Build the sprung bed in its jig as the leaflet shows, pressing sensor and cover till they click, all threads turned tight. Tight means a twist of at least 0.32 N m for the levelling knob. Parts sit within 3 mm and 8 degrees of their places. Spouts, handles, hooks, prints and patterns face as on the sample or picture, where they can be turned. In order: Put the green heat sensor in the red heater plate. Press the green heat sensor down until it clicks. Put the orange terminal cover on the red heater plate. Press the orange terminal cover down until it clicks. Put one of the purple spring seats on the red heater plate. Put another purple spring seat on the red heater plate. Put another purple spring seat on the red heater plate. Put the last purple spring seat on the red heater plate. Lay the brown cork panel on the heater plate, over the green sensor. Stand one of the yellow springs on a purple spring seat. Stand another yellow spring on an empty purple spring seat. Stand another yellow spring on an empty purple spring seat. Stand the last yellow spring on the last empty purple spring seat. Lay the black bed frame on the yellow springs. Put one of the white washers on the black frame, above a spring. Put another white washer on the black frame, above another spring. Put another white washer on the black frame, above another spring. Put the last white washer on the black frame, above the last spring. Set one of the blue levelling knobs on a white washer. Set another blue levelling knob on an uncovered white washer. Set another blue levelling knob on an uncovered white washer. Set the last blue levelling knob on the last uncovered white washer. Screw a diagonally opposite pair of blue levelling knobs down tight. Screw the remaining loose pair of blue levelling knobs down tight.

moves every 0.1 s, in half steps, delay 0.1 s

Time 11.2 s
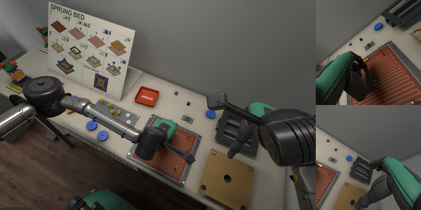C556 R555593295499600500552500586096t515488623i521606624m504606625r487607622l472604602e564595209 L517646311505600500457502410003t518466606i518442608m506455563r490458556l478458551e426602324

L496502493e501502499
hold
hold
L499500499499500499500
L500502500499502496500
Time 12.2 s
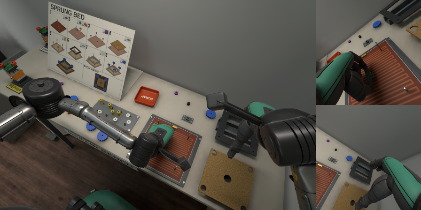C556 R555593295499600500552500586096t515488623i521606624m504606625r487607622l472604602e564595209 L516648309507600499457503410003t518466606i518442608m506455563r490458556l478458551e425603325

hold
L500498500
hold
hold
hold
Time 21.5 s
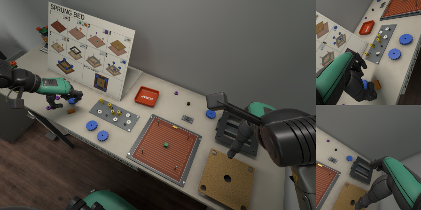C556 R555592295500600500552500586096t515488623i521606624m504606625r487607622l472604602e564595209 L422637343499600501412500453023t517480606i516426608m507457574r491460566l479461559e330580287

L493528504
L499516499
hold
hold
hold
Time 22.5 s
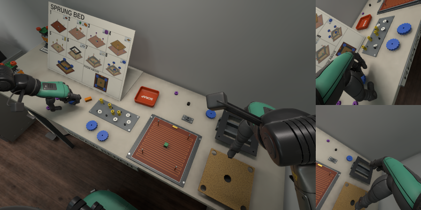C556 R555592295500600500552500586096t515488623i521606624m504606625r487607622l472604602e564595209 L419643344499600500411499454022t517479606i517427608m507457574r491460566l479461559e330580287

L508502509500472500500t500498500i500503500
L508504509501466501500i500502500
L510502510501464501500t501498500
L510502510500462500500t501498499i501505499
L510502510500462500500t500499500i500501500
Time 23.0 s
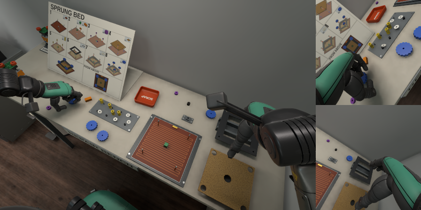C556 R555592295500600500552500586096t515488623i521606624m504606625r487607622l472604602e564595209 L421644346498600500426499432014t517474606i517433608m507457574r491460566l479461559e331580289

L511502512501462499500i500499500
L511500512501462499500
L511500512500462500500
L511500512500462500500
L510502510500462500500
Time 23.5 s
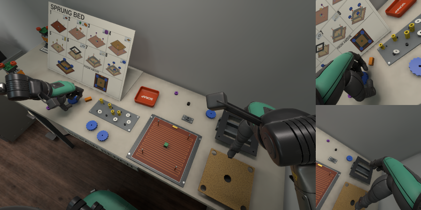C556 R555592295500600500552500586096t515488623i521606624m504606625r487607622l472604602e564595209 L423644349499600500454500411013t517473606i517433607m507457574r491460566l479461559e334583296

L510502510503464500500
L510502510503464500500
L510502510500462500500
L511502512500462500500
L511502512500464500500
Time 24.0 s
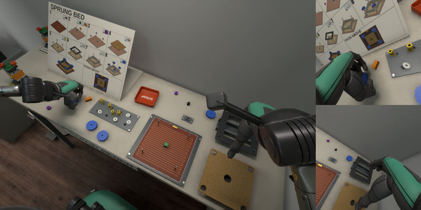C556 R555592295500600500552500586096t515488623i521606624m504606625r487607622l472604602e564595209 L426645352500600500487500401013t517473606i517433608m507457574r491460566l479461559e340588305

L511502512501464501500
L510502510501462501500
L510502510500462500500e541512536
L511502512500464500500e538510533
L510500510501466501500e538510530
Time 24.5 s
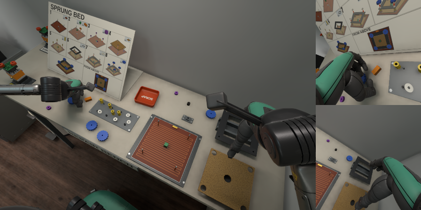C556 R555592295500600500552500586096t515488623i521606624m504606625r487607622l472604602e564595209 L429646355500600500522500402013t517473606i517433608m507457574r491460566l479461559e350592314

L510502507500470500500
L507500507500476500500
L504500504500482500500
hold
hold
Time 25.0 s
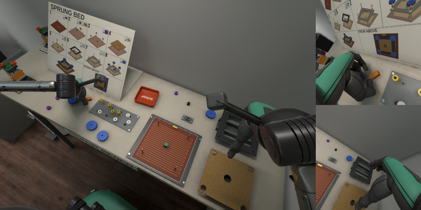C556 R555593295500600500552500586096t515488623i521606624m504606625r487607622l472604602e564595209 L431646358500600501545500411013t517473606i517433608m507457574r491460566l479461559e358595320

L500500500
hold
hold
L503506503
L505514506
L505522506
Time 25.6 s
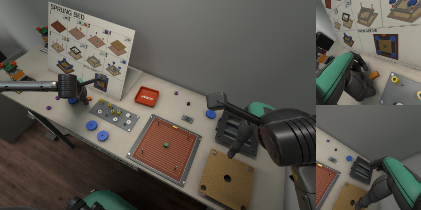C556 R555592295500600500552500586096t515488623i521606624m504606625r487607622l472604602e564595209 L431647358500600501546501411013t517473606i517433608m507457574r491460566l479461559e359595320

L503526503
L500524500
L500516500
hold
L500502500
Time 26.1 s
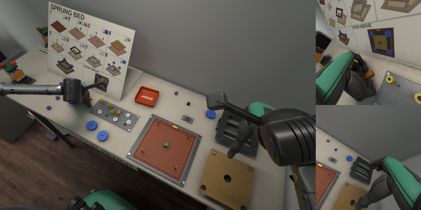C556 R555592295500600500552500586096t515488623i521606624m504606625r487607622l472604602e564595209 L432652359500600501546500411013t517473606i517433608m507457574r491460566l479461559e360597321

Lt500497500i500503500
Lt500495500i500505500
hold
Li501505500
Li501505500
Lt501499500i501505500
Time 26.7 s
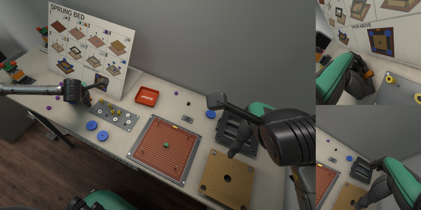C556 R555592295500600500552500586096t515488623i521606624m504606625r487607622l472604602e564595209 L432653359500600501546500411006t517468606i518438608m507457574r491460566l479461559e360597321

Lt500498500i500505500
Lt501500499i500501499
Lt500498498i500502498m500500499r500500499l500500499
Lt501495497i501504497m500500497r500500497l500500497
hold
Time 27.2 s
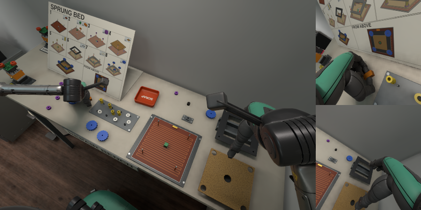C556 R555593295500600500552500586096t515488623i521606624m504606625r487607622l472604602e564595209 L432653359500600501546501411004t518468606i518442607m507457574r491460565l479461559e360597321

Lt500495498i501506497m500500497r500500497l501500497
Lt500495498m500500497r499500497l501499497
Li501507497m500500497
Lm500500497r500500497l500500498
L500496500m500500497r500499497l500500498
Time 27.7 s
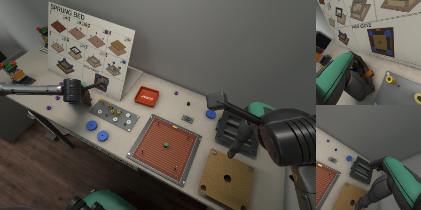C556 R555592295500600500552500586096t515488623i521606624m504606625r487607622l472604602e564595209 L432653359500600501546501411002t518466606i518442608m507456569r490460561l479460554e360597321

L501480499
L504458499500502500500m500500497r500499498l500499498
L521434494500506500500
L542422486501512501500
L573440476501520501500m500499499r499499499l500499499e551490529
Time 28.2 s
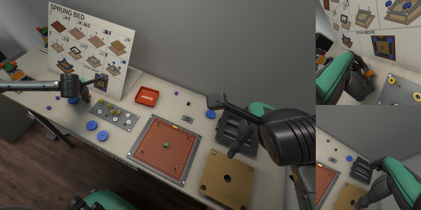C556 R555592295500600500552500586096t515488623i521606624m504606625r487607622l472604602e564595209 L434645358501600501544500410002t518467606i518442608m507456564r490459557l479460552e360596321

L597470470499528501500e569500534
L609490465499532501500e582506533
L610498463500532500500t499495498m500499499r500499499e585508527
L612498465501532499500e586506522
L610500463500532500500e589506516
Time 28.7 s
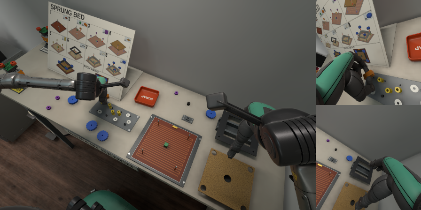C556 R555593295500600500552500586096t515488623i521606624m504606625r487607622l472604602e564595209 L458636350499600501521501402003t518466606i518442608m507455563r490458556l478459551e379595329

L609500462500532500500e589504510
L610500463501532499500e586502505
L610500463501532499500e586500499
L610500463501532499500e584498493
L610500463501534499500
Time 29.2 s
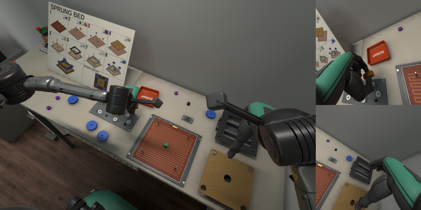C556 R555592295500600500552500586096t515488623i521606624m504606625r487607622l472604602e564595209 L488636340499600502492502400003t517466606i518442608m507455562r490457556l478459551e403596331

L609500465501534499500
L609506465500532500500
L603514467500530500500e576500476
L583532472501524499500e556506478
L556546481500516497500e535518482
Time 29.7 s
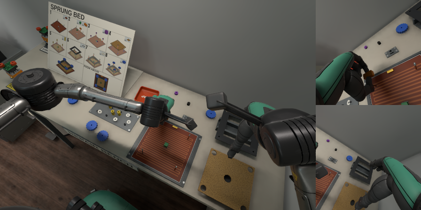C556 R555593295500600500552500586096t515488623i521606624m504606625r487607622l472604602e564595209 L517638331498600502463502407003t517466606i518442608m507455562r490457556l478459551e425596326

L530550491500508497500e516522488
L510544499500504497500e505518493
L501526501
hold
hold
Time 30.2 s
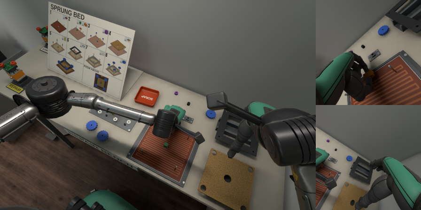C556 R555592295500600500551500586096t515488623i521606624m504606625r487607622l472604602e564595209 L525648328500600503455502411003t517466606i518442608m507455562r490457556l478459551e430600323

hold
hold
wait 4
L497498500501496499500
L497500500503492497500
L499502499504490496500
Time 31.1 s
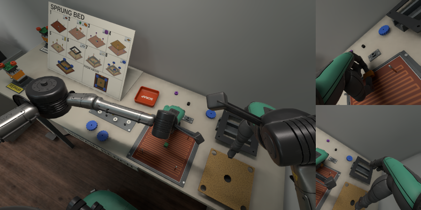C556 R555593295499600500552500586096t515488623i521606624m504606625r487607622l472604602e564595209 L525648328501600503457503410003t517466606i518442608m507455562r490457556l478459551e430600323

L499504499502492496500
L499506499
L500510500500498500500
L500510500
hold
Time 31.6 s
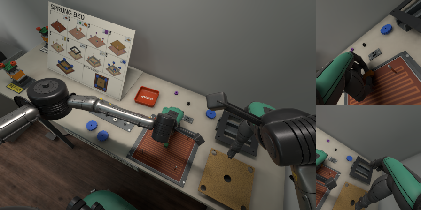C556 R555592295500600500552500586096t515488623i521606624m504606625r487607622l472604602e564595209 L525650328502600505462505408003t517466606i518442608m507455562r490457556l478459551e430601322

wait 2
Lt500498499i501504498
Lt500499500i500501500
Lt500501500i500499500
Lt500502500i500498500
Lt500503500i500498499
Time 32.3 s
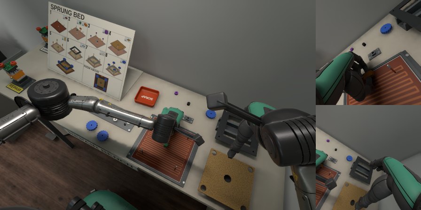C556 R555593295499600500552500586096t515488623i521606624m504606625r487607622l472604602e564595209 L525651328502600505462505408004t517467607i518441608m507455562r490457556l478459551e431602322

Lt500503501i500497500
Lt500502500i499497500m500500501r500500501l500500501
Lt501500500m500501505r500500503l500501503
L501492499499500501500m500502507r500501503l501503504
L502478496494500503500m500502508r500502506l501502505
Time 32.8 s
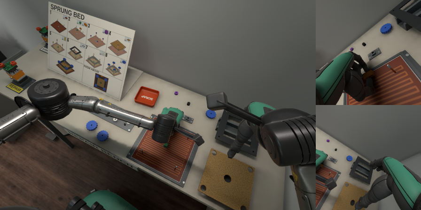C556 R555593295500600500552500586096t515488623i521606624m504606625r487607622l472604602e564595209 L525651328502600505462505408009t517470607i518437608m507455564r490458557l478459552e431602322

L503474494491500503500t500495500i501505500m500500507r500502508l501501506
L502484496
Li501505500
Lt500498500
hold
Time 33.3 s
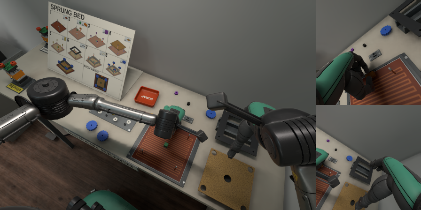C556 R555593295499600500552500586096t515488623i521606624m504606625r487607622l472604602e564595209 L525647327501600500462501408002t517465607i519442608m507456574r490460566l479461559e431600322

Lt500498500
Lt500501499i500503499
Lt501496496i501507496m500500498r500500498l500500498
Lt500501500i500501500m499500500r500499500l500500501
Lt500499501i500498501r500500501l500500501
Li499496502r500500501
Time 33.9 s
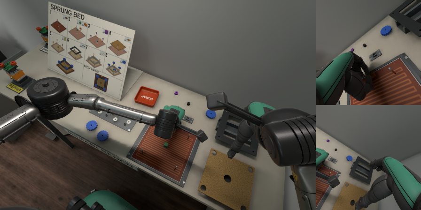C556 R555593295499600500552500586096t515488623i521606624m504606625r487607622l472604602e564595209 L525647327501600500462501408000t518462604i519447606m506456573r490460565l479461559e431600322

Lm500500501
hold
L500502500
L500508500
L500512500
L500514500
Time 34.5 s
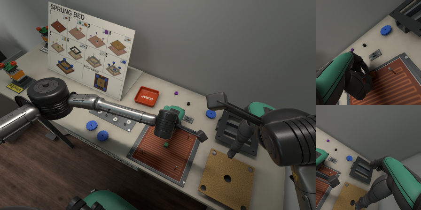C556 R555593295500600500552500586096t515488623i521606624m504606625r487607622l472604602e564595209 L525648327501600501462501408000t518463606i519443608m506456574r490460566l479461560e431601322

L501516499
L499520499
L499526499
L500530500i500501501
L500534500t501496499i501504499m500500497r500500497l500499498
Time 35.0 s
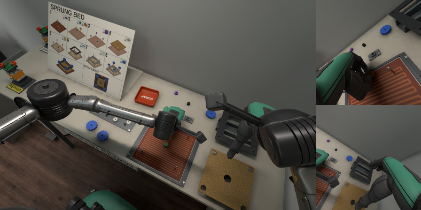C556 R554592295500600500551500586096t515488623i521606624m504606625r487607622l472604602e564595209 L525649327502600501462502408000t517462605i519444606m506456574r490460566l479461560e431601322

L499536499t501491497i501508497l501500497
L499536499t502487494i502512495m500500497r500500497l501500497
L497536497t502488495i502512495m500500497r500500497l501499497
L497536497i502511497m500500497r500500497l501499498
Lt502490496i501510497m500500497r500500497l500500498
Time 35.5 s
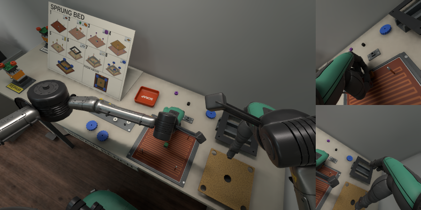C556 R554592295500600500551500586096t515488623i521606624m504606625r487607622l472604602e564595209 L525650328502600501462502407000t517458601i520446603m506456571r490460562l479461556e431602322

Lt502491497i501510498m500500497r500500497l500500498
Li501509498m500500497l500500498
Lt502492498m500500497r500499497l500499498
L503502503500500503500t501493498i499508499m500500499r500499499l500500499
L501498499498500504500t500500502i498502502m500500503r500500502l500500502
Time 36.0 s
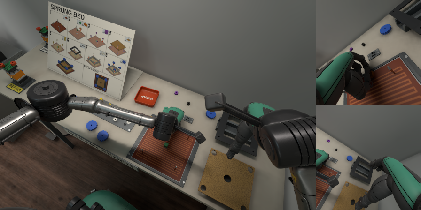C556 R554592295500600500552500586096t515488623i521606624m504606625r487607622l472604602e564595209 L525650328502600501462502407000t518458601i522447602m506456566r490460558l479460553e431602322

L500492497t500508503i498494503m500501507r500501506l500501504
L497474497t500512504i498489503m500502505
L484450504500498500500t500510503m500500505
L460434515499494501500t500505501m500500502r500500502l500500502
L435438527499488501500t500503499i499496500m500500502r500500502e449472528
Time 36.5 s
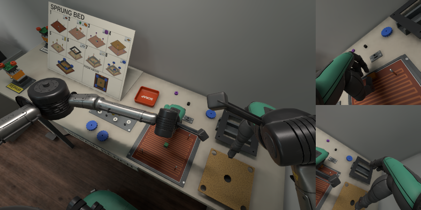C556 R555592295499600500552500586096t515488623i521606624m504606625r487607622l472604602e564595209 L524644328501600501463501407006t517468607i518438607m506457572r490460563l478461556e431600323

L412464538500484500500t500505500i499495500m500499502e428482531
L398486543501482501500t500504500m500499501r500500502l501500502
L391496544500480503500i500498500
L389498542499480501500
L389498542499480501500e405498512
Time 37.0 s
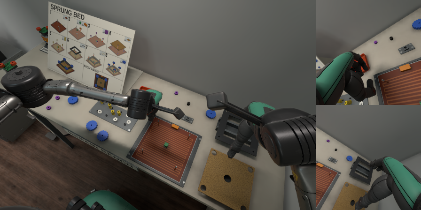C556 R555592295499600500551500586096t515488623i521606624m504606625r487607622l472604602e564595209 L502635337500600501476501403014t517473606i517432608m506456574r490460566l479461559e412597330

L389500542500480503500e404494505
L389498545500480503500e405494498
L391498544499480501500e407496491
L391500544499480501500e407492485
L392498543500480503500e407490479
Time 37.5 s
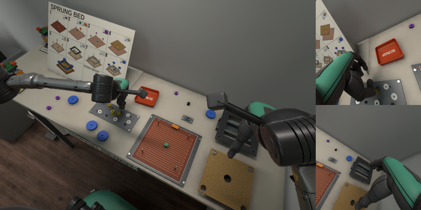C556 R555592295499600500551500586096t515488623i521606624m504606625r487607622l472604602e564595209 L473635349500600501494501400014t517474606i517432608m506456574r490460566l479461560e386596331

L392498543500480503500e410486474
L392498543499482501500
L391496544500482500500
L391496544501480501500
L392498543500480503500
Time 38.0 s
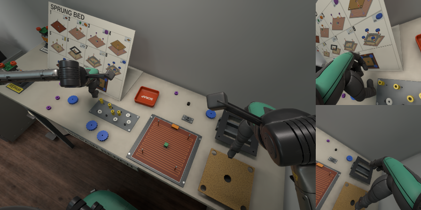C556 R555592295499600500552500586096t515488623i521606624m504606625r487607622l472604602e564595209 L444634361499600500511500401014t517474606i517432608m506456574r490460566l479461560e362593323

L394498544499480501500
L394498544500480500500
L392500543501480501500
L392502543501480501500
L399512539500482500500
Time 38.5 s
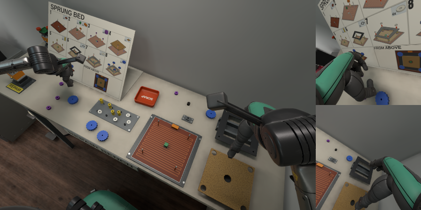C556 R555592295499600500552500586096t515488623i521606624m504606625r487607622l472604602e564595209 L415634372499600500529500404014t517474606i517432608m506456574r490460566l479461560e346588311

L418528532500486500500
L443540523500490503500
L470544512
L490534504500498500500
L497516500
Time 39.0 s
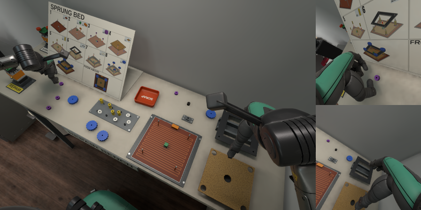C556 R555592295500600500552500586096t515488623i521606624m504606625r487607622l472604602e564595209 L396641380498600499540500408014t517474606i517432608m506456574r490460566l479461560e340586304

hold
hold
hold
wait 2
L501500499
hold
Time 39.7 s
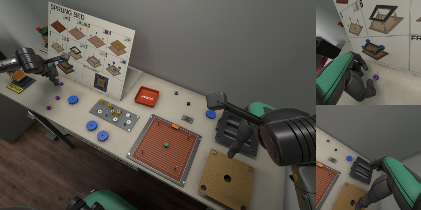C556 R555592295500600500552500586096t515488623i521606624m504606625r487607622l472604602e564595209 L396643380498600500540500408014t517474606i517432608m506456574r490460566l479461560e340587304

hold
hold
L500512500501500499500
L500524500503500497500
L499530501
L499532501
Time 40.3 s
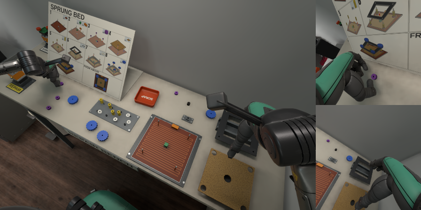C556 R555592295500600500552500586096t515488623i521606624m504606625r487607622l472604602e564595209 L396646380499600500540501408014t517474606i517432608m506456574r490460566l479461560e340587304

L500530500501498499500
L501524499
L500514500
hold
hold
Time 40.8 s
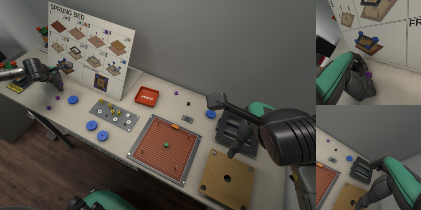C556 R555593295500600500552500586096t515488623i521606624m504606625r487607622l472604602e564595209 L396653380500600501541501409014t517474606i517432608m506456574r490460566l479461560e340588305

Lt500497500i500502500
Lt500495500i500505500
hold
Li500505500
Li500505500
Lt500499500i500505500
